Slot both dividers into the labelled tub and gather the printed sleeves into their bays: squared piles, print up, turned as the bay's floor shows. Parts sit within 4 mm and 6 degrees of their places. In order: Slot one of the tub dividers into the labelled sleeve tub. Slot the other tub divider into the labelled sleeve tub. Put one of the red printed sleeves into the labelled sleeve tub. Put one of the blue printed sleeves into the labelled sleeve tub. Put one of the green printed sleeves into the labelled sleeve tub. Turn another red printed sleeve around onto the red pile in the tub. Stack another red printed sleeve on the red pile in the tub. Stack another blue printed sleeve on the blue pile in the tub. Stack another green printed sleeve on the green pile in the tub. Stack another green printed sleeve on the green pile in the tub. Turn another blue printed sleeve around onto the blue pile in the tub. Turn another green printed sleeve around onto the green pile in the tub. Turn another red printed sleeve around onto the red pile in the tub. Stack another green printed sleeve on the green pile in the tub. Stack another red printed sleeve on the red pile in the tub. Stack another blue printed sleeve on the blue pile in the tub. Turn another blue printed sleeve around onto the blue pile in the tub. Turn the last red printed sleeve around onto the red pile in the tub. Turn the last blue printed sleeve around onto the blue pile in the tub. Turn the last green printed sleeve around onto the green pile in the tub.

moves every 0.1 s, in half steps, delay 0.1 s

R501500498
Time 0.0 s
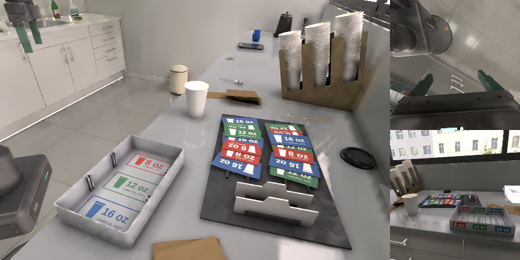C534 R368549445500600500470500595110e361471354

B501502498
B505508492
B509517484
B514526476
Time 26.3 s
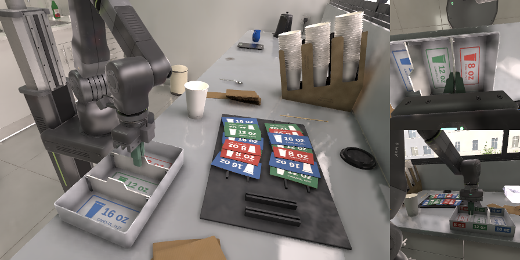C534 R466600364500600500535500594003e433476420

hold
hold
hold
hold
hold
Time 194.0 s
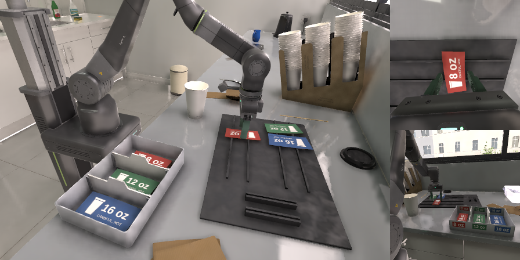C534 R545605413500600500513501599061e474492437

R497504500
R497510500
R500512500
R500510500501500498497
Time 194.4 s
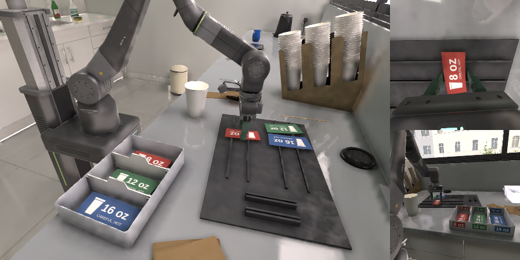C534 R545607413500600500513501599061e474493437

R497506500
hold
hold
R499498502500500500497
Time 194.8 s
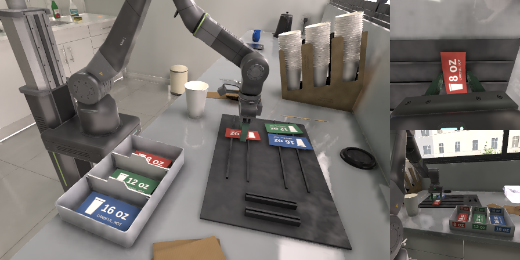C534 R545608413500600500513500599058e475493437

hold
R498498499500500500497
hold
R497496500
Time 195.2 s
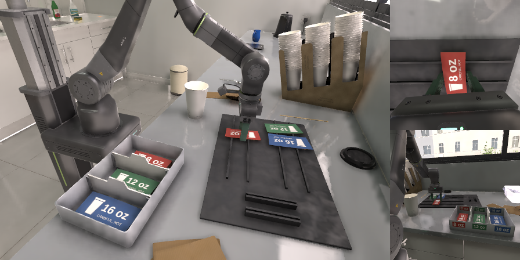C534 R545608413500600500513500599056e475493437

R497486500
R497468500500504500500
R494444498500524500500
R485428493500548500500
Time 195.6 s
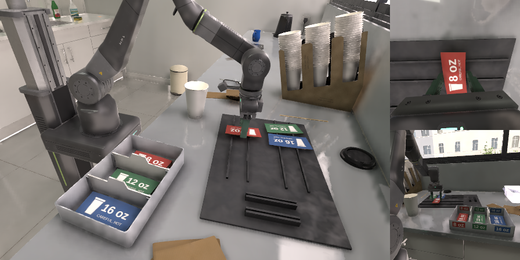C534 R544603413500600500517500599056e473492437

R461432482500574500500
R438450468500594500500
R423470459500604500500
R416486458502606501500
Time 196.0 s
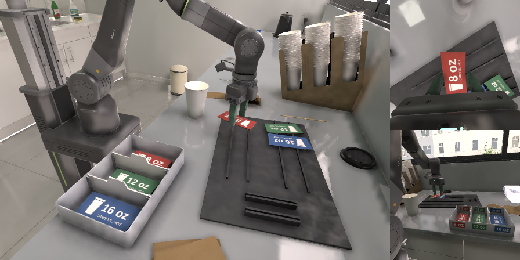C534 R535591408500600500570500572056e462485437

R416496458502604501500
R416498458500604500500
R414496457500604500500
R414494457499604502500
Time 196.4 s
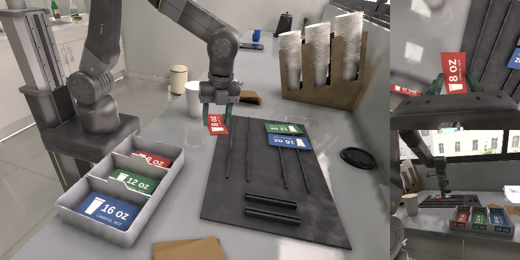C534 R516590398501600500600499500056e450479434

R416496458499604502500
R416496458500604500500
R416496458500606500500
R416496458500606500500
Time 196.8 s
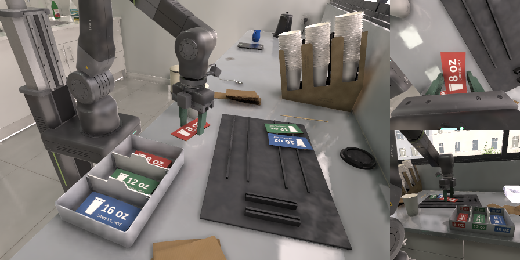C534 R498589389501600500569500428056e439475432

R416496458499604502500
R417498459500602503500
R420502462502598501500
R428506465500588500500
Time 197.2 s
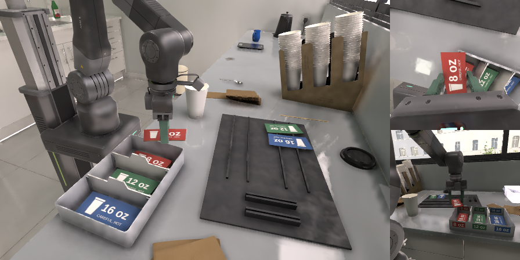C534 R480589379500600501497501400056e430473432

R452516477499554502500
R476524488499518502500
R491516495499502502500
hold
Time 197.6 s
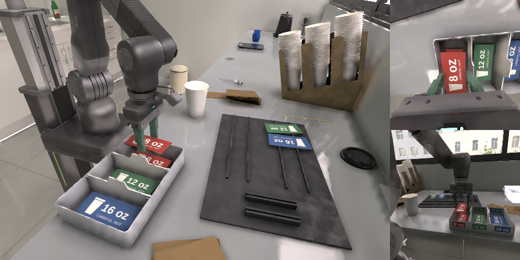C534 R471592375500600501465501407056e427473430

R500500503
hold
hold
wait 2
R500500503
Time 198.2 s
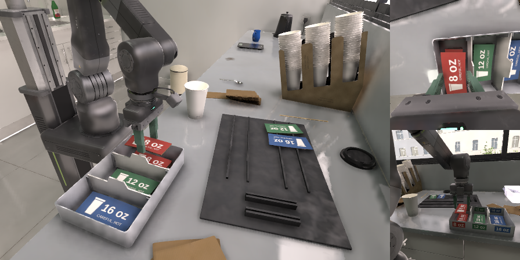C534 R470593375500600500465500406056e428473430

hold
hold
hold
R500508500
R500516500500502500500
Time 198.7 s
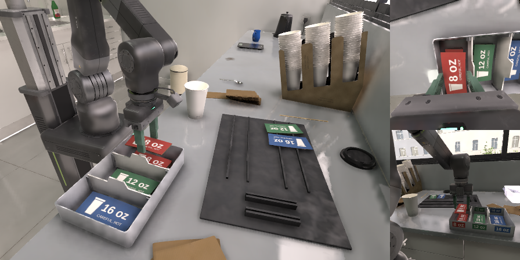C534 R471593375500600500465500406056e428473430

R500520500
R500520500
R497526500
R499534502
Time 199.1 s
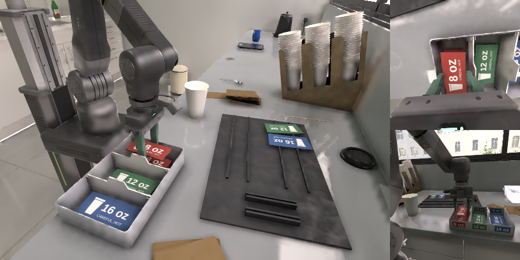C534 R471598375500600500464500407056e430474427

R500536500
R500534500
R499526502
R499518502500500500503
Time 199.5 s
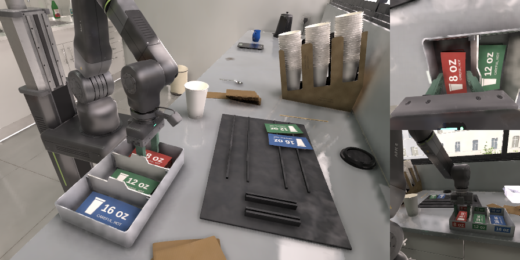C534 R471606375500600500464500407056e435476423

hold
hold
hold
hold
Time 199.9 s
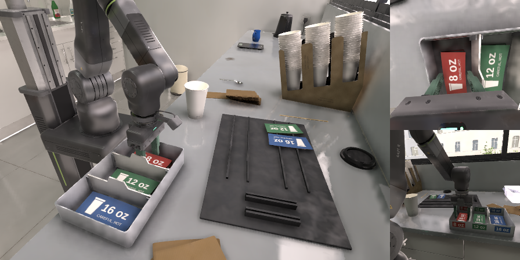C534 R471607375500600501464500407059e437476422

hold
R499480502
R500456503
R499434502
R503422503498494499500
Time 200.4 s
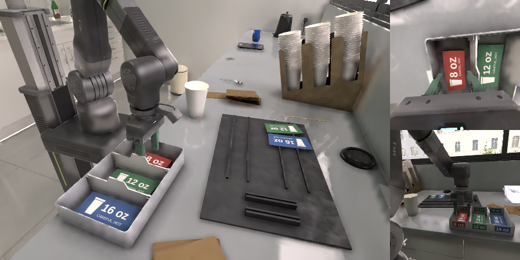C534 R471601375500600500464500407059e434475425

R528428507499468502500
R557444515500438503503
R583472521500424503500
R598496522500422500504
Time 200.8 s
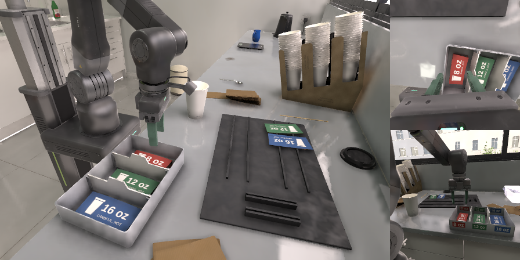C534 R479587377499600500495500400059e428473431

R602506523500422500500
R602506523500422500504
R602506523500422500500
R602506523500422500500
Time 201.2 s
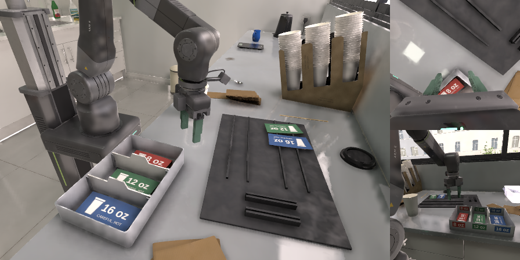C534 R502588382498600499553500415064e440476429

R602504526500420500500
R601504524500420500503
R601504524498422499500
R601504524498422499500
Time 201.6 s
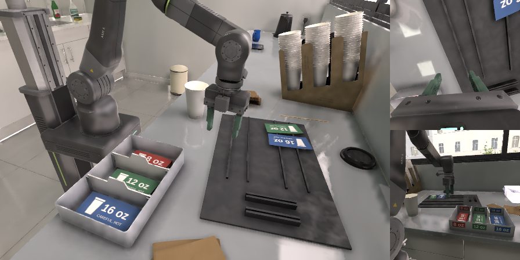C534 R525589387498600498592500461067e455482428

R601504524498422499500
R601504522498422499503
R601504522498422499500
R599504523500422500500
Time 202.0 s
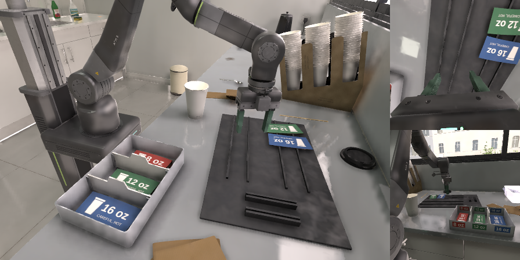C534 R545590392500600496599500512070e470490429

R601504524500420500500
R601504524500420497503
R601504524500422497500
R601506522500422497500
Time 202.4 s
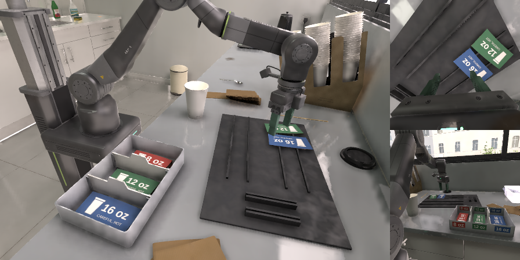C534 R571591397503600497570500572073e484502430

R598512522500422497500
R592518520500428497500
R570532515500450497500
R542548511498474499500
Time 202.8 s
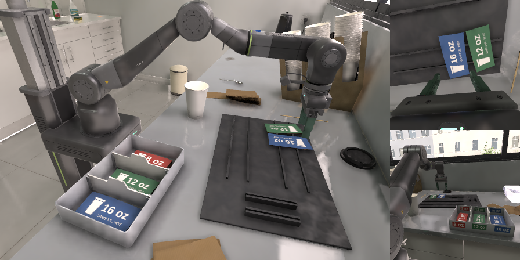C534 R592595402505600499521500598073e500521431

R519548505
R504538501
R498520499
R498506499501500498500
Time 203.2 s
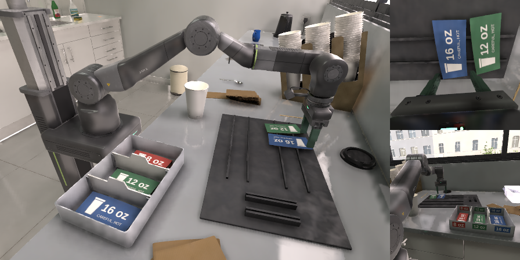C534 R596605403505600499515501599073e505531432

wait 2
R497498500
hold
R496496499
hold
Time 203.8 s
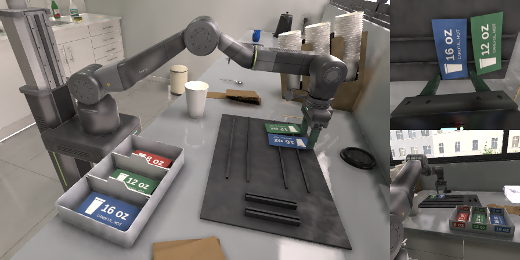C534 R596605403505600499514500599073e505531432

hold
R497498500
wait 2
R497504500
R498512499
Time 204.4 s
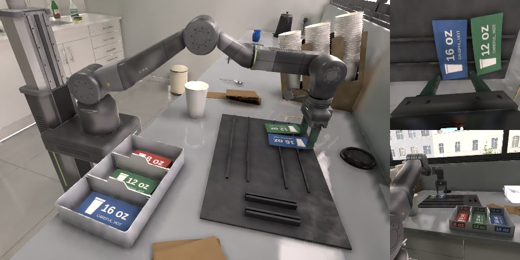C534 R596605403505600499515500599073e505531432

R498514499
R497510500500500500497
R497504500
hold
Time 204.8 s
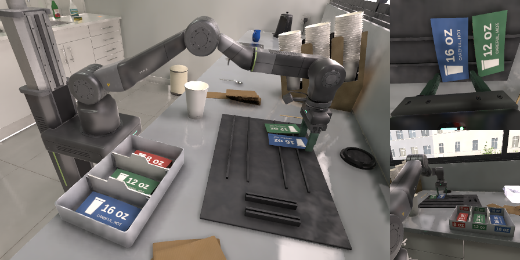C534 R596608403505600499515500599073e505532431

hold
R497498500500500500497
hold
R497496500
R497486500
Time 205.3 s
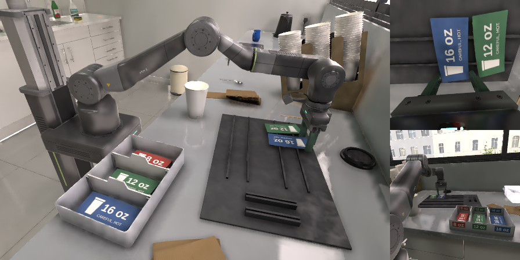C534 R596608403505600499514500599069e506532431

R497470500
R497444500500510500500
R497420500501524498500
R490404497501538498500
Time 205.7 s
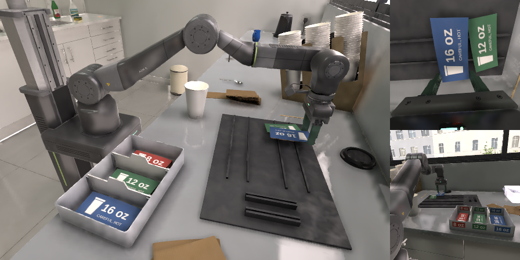C534 R596599403505600499520500598069e505530432

R478402490500550497500
R451420478500556497500
R425442468501556498500
R408468462501556498500
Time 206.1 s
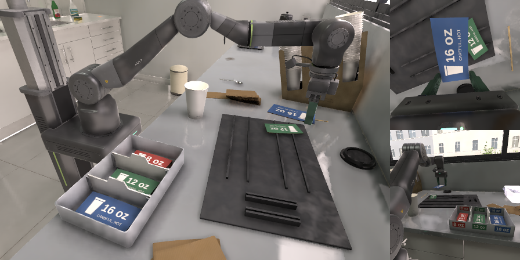C534 R588581400506600497555499583069e498519431

R402488460500556497500
R400496458498556499500
R402496460498556499500
R403496458500556497500
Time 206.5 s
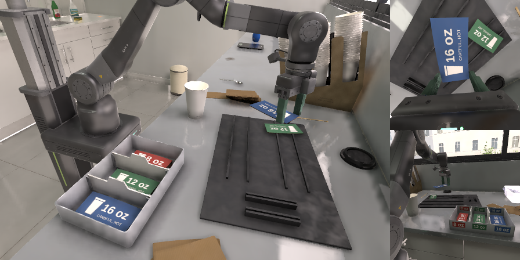C534 R570578392506600494582498557069e482500429

R401496457500556497500
R400498458500556500500
R400498458500556500500
R402496460497554500500
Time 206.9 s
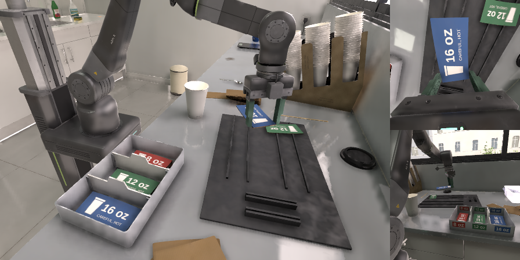C534 R546578381505600491599496512069e467489427

R402496460497554500500
R402496460498556499500
R401496457498556499500
R400496458497556500500
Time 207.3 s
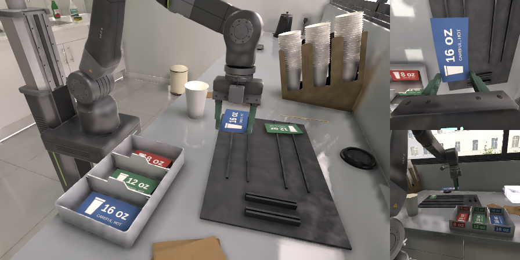C534 R524577372502599489595495470069e454482426

R402498460497556500500
R402498460497556500500
R402496460497556500500
R402496460497556500500
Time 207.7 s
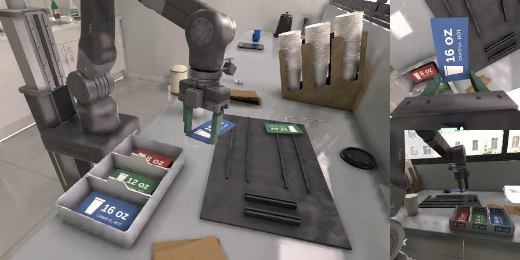C534 R505577363497599488577494437069e444478425

R402498460497556503500
R403496458497556503500
R402496460499556502500
R402496460499556502500
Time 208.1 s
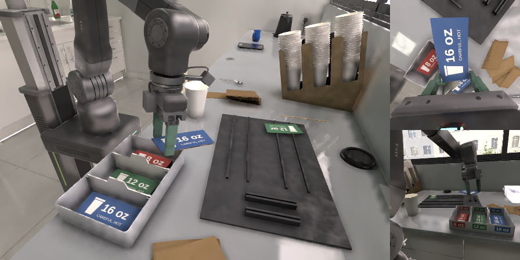C534 R481576353491599489539493408069e436476423

R402498460497556503500
R404498459497554503500
R403498461497554503500
R406498461497554503500
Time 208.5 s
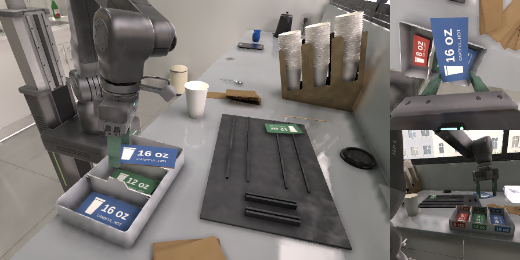C534 R459576343486599493497492400069e430475420

R414504464497550503500
R436518474499534502500
R461530484499516502500
R482538493499506502500
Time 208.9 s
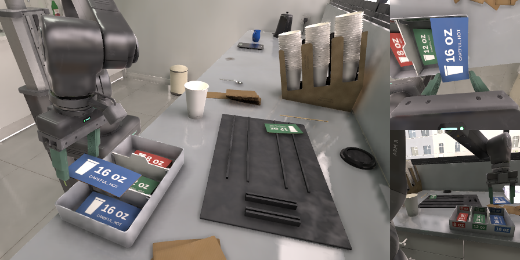C534 R444578337483599497467492406069e427476415

R494544501
R500546503
R502546501
R500542503
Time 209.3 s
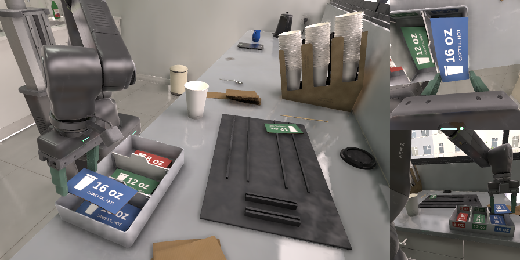C534 R442589336482598497465491407069e429478410

R500534503
R500518503
R499504502
hold
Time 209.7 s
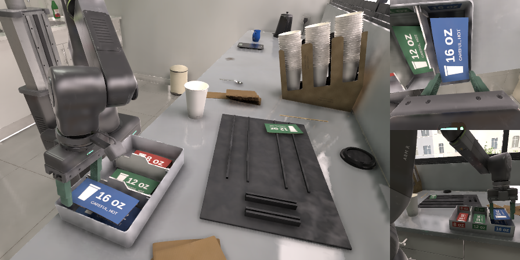C534 R442595335482598497465491407069e431480406

hold
R500498503
hold
R502500504
R503500505
hold
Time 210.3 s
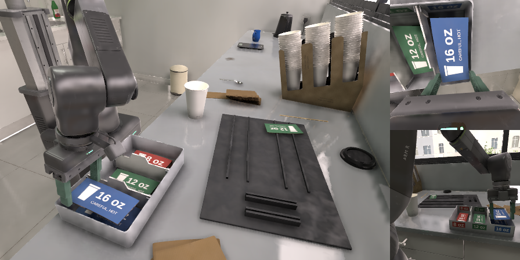C534 R442595336482598497465491407069e431480406

hold
R499498502
hold
R499500502
R499506502
R499510502502500501500
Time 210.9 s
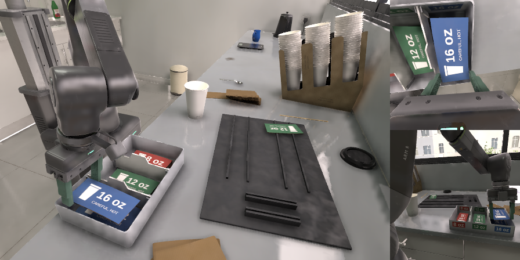C534 R442596336482598497465491407069e431480406

R500506503
R502502507
R501504508503500500500
R501508506507500498500
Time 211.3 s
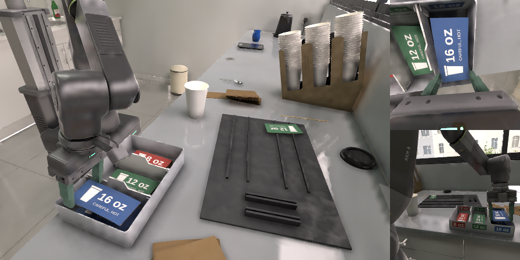C534 R442597336482598498465492407069e432480405

R500510503508500496500
R499508502505500497500
R499508502504500498500
R499508502504500498500
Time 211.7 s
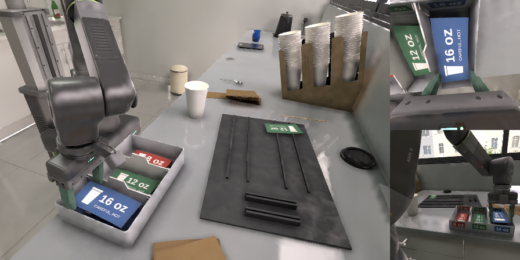C534 R442599336484599503465497406069e432481403

R500510500
R500510500503500500500
R499510502
R499508502
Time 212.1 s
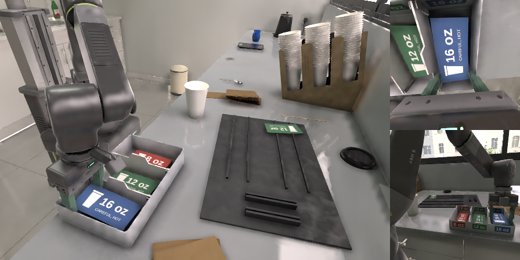C534 R442602336485599506465500406069e433483400

R499508502
R500508503500500500503
R500506503
hold
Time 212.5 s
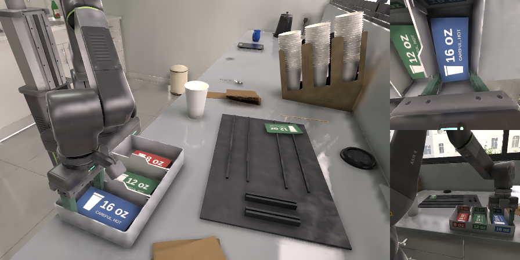C534 R442603336485599506465500406069e433483399

hold
R499500502
hold
hold
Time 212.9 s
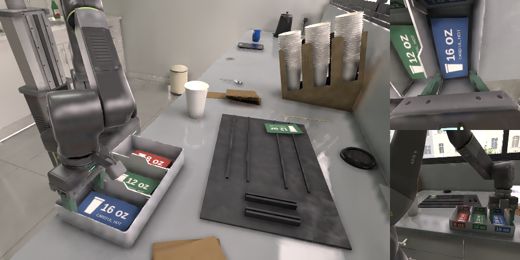C534 R442604336484599506465500406070e434484399

hold
hold
R499500502498500499497
hold
hold
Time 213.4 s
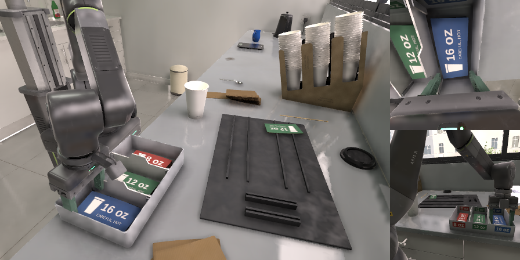C534 R442604336485599506465500406070e434484399

hold
R499500502500500500497
hold
R500492503
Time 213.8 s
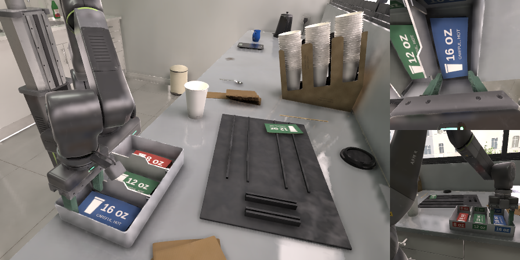C534 R442604336485599506465500406064e434484399

R500476503
R500456503
R500434503
R508426509500490500500
